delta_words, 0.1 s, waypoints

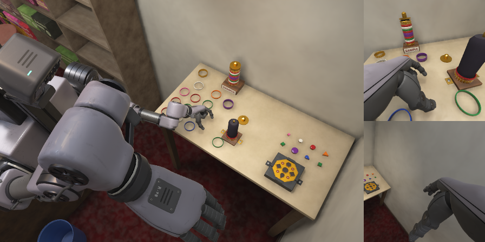R -37 458 107, 0 100 0, 94 0 -34, 96, tips 15 -12 123, 26 105 124, 5 106 125, -16 106 122, -40 102 103. L 20 1171 700, 40 87 -29, -54 -4 -84, 44, tips 15 -6 124, 24 -86 126, 5 -44 74, -11 -40 66, -27 -38 59. Base. Camera 1222, -8 85 52, 100 9 0

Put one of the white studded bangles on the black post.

R down 1 tipaway 0 L left 89 away 37 tipaway 0 open 1t500500500i500501500m500500499r500501500l500500500 B500500500
